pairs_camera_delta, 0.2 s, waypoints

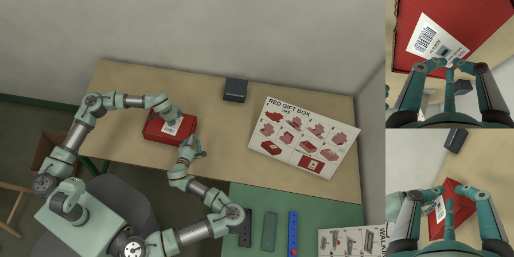R 3 49 1412, 27 -64 72, -8 73 68, 24, tips 0 -20 146, 18 10 147, -18 10 147. L -91 -55 1490, 19 23 95, -74 -60 30, 14, tips 0 15 147, 13 -7 147, -13 -7 147. Base. Camera 2163, 0 -48 -88

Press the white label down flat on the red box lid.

R: position x=+0 y=+0 z=+0 grip=+1 thumb thumb_x=+0 thumb_y=+0 thumb_z=+0 index index_x=+0 index_y=+0 index_z=+0 middle middle_x=+0 middle_y=+0 middle_z=+0 | L: position x=+0 y=+8 z=-3 rotation rx=-6.0 ry=-7.0 rz=-5.7 grip=+37 thumb thumb_x=+0 thumb_y=+20 thumb_z=-1 index index_x=+17 index_y=-11 index_z=+0 middle middle_x=-19 middle_y=-11 middle_z=+0 | base forward=+0 left=+0 turn_left=+0.0
